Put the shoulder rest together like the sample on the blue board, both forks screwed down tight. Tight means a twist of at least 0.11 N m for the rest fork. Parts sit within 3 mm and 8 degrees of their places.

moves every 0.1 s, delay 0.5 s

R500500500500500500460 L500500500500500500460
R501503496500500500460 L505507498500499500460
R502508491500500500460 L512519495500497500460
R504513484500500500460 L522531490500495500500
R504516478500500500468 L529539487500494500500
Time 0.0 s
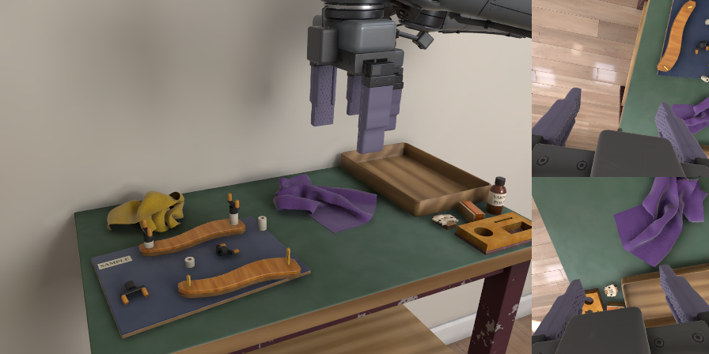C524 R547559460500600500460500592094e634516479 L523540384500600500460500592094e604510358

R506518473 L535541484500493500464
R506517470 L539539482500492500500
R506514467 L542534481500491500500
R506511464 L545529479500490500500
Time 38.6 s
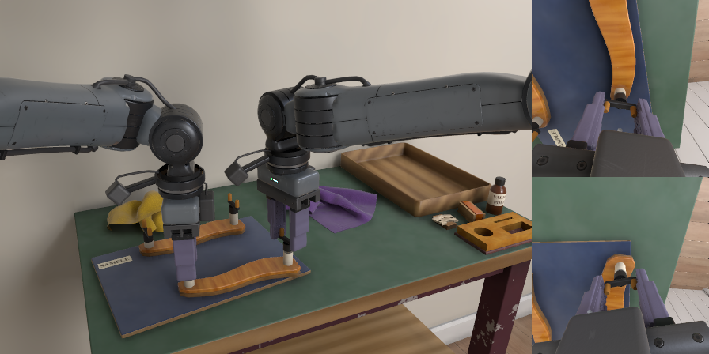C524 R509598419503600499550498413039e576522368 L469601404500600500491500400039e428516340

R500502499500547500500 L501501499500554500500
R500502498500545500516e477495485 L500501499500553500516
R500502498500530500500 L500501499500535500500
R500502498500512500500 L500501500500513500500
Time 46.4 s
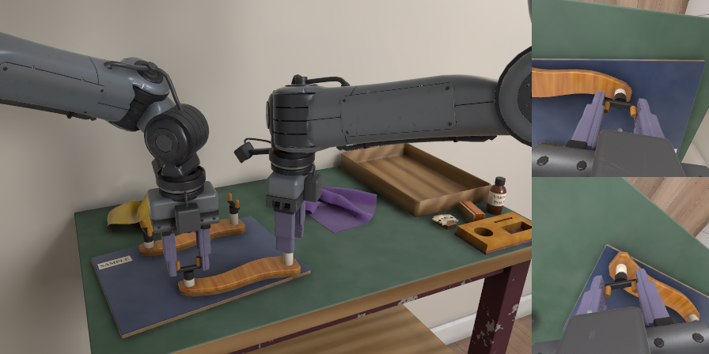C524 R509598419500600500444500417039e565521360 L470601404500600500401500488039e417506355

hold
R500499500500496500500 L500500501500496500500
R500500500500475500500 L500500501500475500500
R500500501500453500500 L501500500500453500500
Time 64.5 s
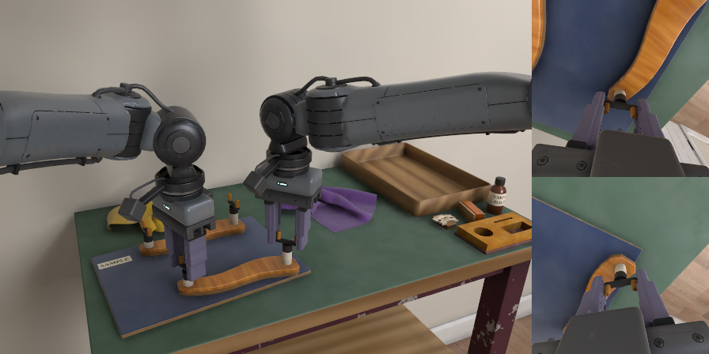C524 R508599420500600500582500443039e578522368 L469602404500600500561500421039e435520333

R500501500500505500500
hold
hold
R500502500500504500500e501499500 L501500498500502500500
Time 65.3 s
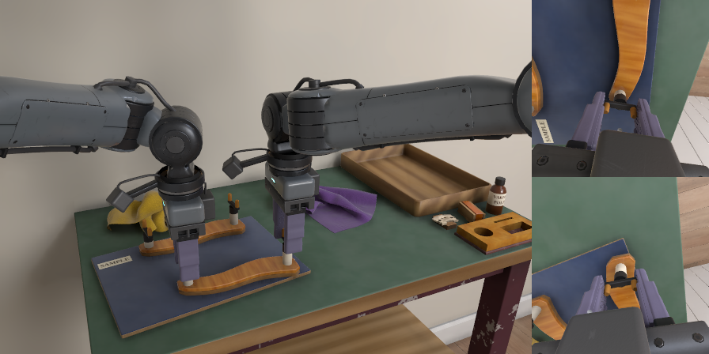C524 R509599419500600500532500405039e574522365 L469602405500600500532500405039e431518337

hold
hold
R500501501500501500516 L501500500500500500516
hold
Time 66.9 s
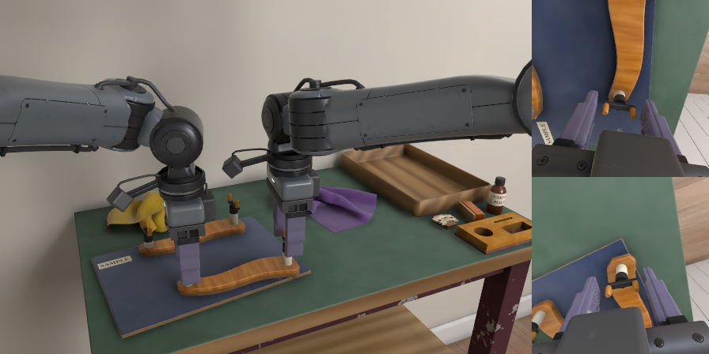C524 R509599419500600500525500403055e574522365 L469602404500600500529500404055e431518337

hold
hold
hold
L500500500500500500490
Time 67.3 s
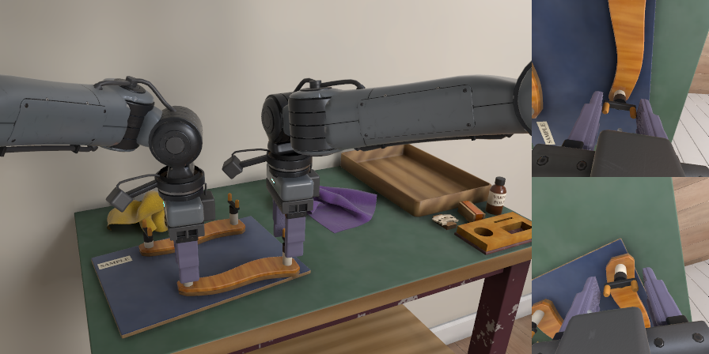C524 R509599419500600500526500404055e575522365 L469602404500600500529500404039e431518337

hold
R500500500500500500490
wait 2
L500500500500503500500
L500500500500505500500
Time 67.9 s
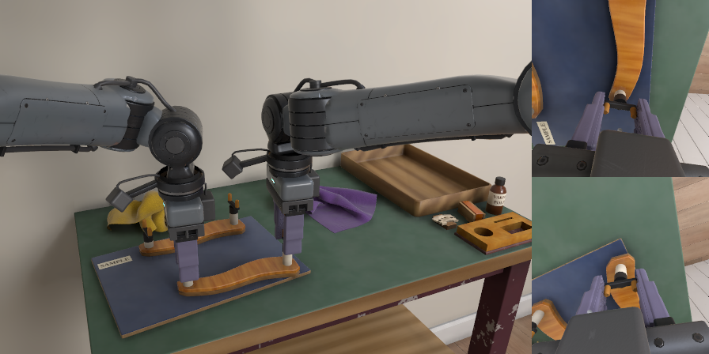C524 R509599419500600500526500404039e575522365 L469602404500600500529500404039e431518337

L500500500
hold
hold
R500500500500500500516 L500500500500502500516
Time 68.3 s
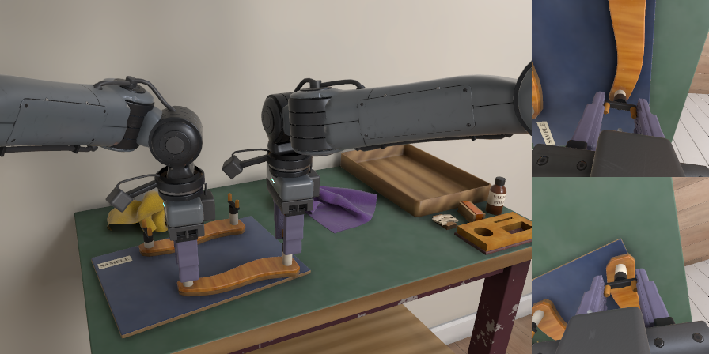C524 R509599419500600500526500403039e575522365 L469602404500600500528500404039e431518338

hold
hold
hold
hold
hold
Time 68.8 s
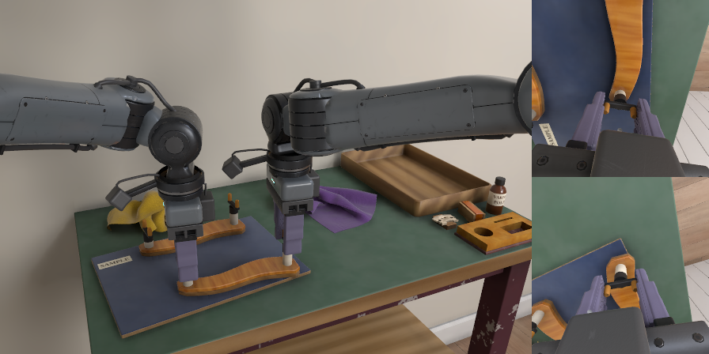C524 R509599419500600500526500403039e575522365 L469602404500600500525500403039e430517338

R500494500 L500495500
R500484500 L500485500
R501477502 L501476501
R502474503 L503473504
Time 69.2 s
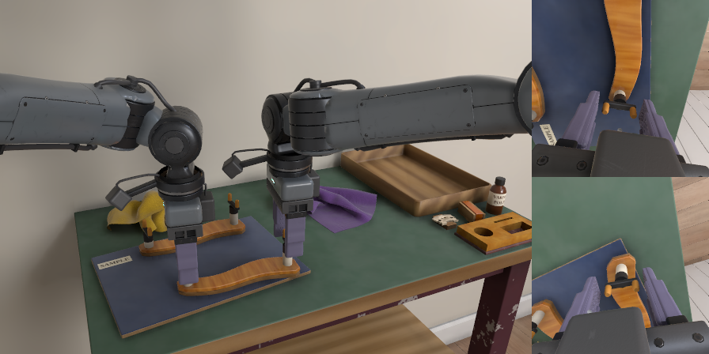C524 R509599419500600500526500403055e575522365 L469602404500600500524500403055e430517338

R503474505 L505473507501500500500e541512494
R504477506500500500500 L505476509e570516482
R506480507 L505482505499499500500e572509485
R505486507 L503488503e547502494
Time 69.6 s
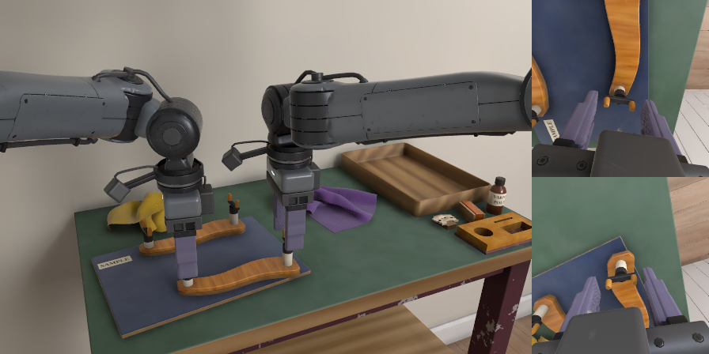C524 R509593419500600500526500403055e578522367 L469596404500600500523500403055e432518337

R502491506 L501491504e523500499
R500496502 Le510500500
R501499500
L500500500
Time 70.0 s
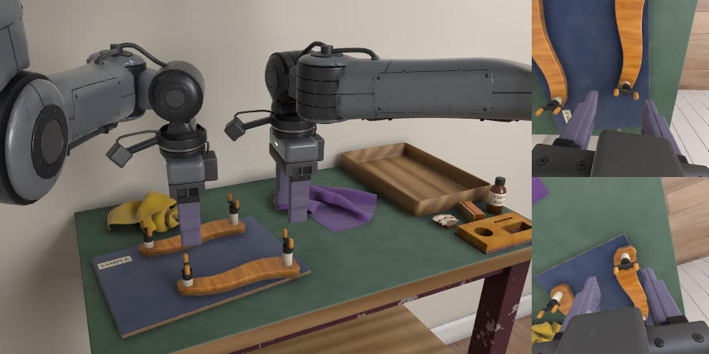C524 R511583422500600500526500403055e583522373 L472585407501600501524500403055e457523333

hold
hold
hold
hold
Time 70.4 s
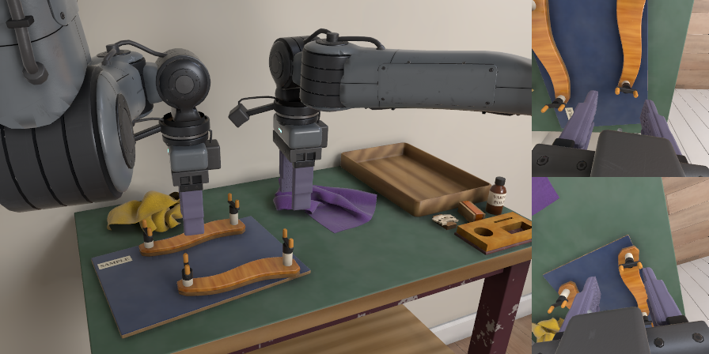C524 R511580423500600500526500403055e584522374 L472583408500600500524500403055e463523333

hold
hold
hold
hold
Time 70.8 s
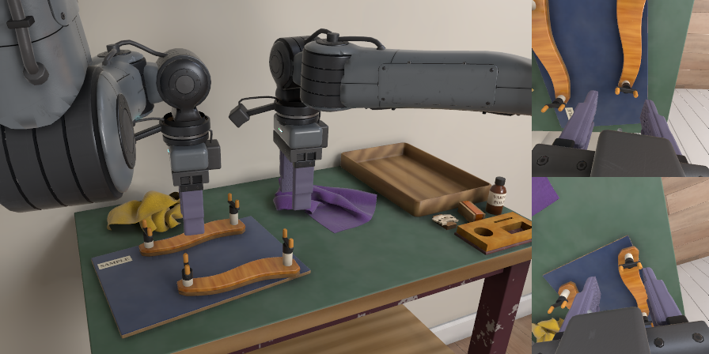C524 R511580423500600500526500403055e584522374 L472583408500600500524500403055e463523333

hold
hold
hold
hold
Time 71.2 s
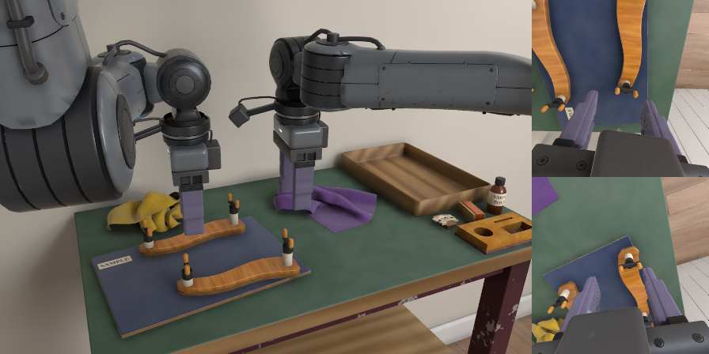C524 R511580423500600500526500403055e584522374 L472583408500600500524500403055e463523333

done
